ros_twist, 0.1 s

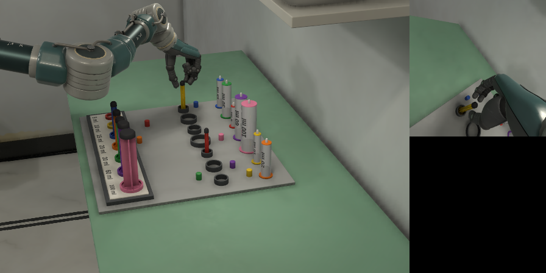R 588 183 98, 0 1 -100, 80 60 1, 25, tips 15 27 125, 24 66 125, 6 67 126, -10 40 66, -22 39 60. Camera 590 -1510 805, 3 89 -46, 100 -4 -2

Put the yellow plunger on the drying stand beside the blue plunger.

twist: {linear: {x: 0.000, y: 0.000, z: 0.000}, angular: {x: 0.00, y: 0.00, z: 0.00}}
gripper: {position: 0.025}
thumb: {thumb_x: 0.000, thumb_y: 0.000, thumb_z: 0.000}
index: {index_x: 0.000, index_y: 0.000, index_z: 0.000}
middle: {middle_x: 0.000, middle_y: 0.000, middle_z: 0.000}
ring: {ring_x: 0.000, ring_y: 0.000, ring_z: 0.000}
little: {little_x: 0.000, little_y: 0.000, little_z: 0.000}
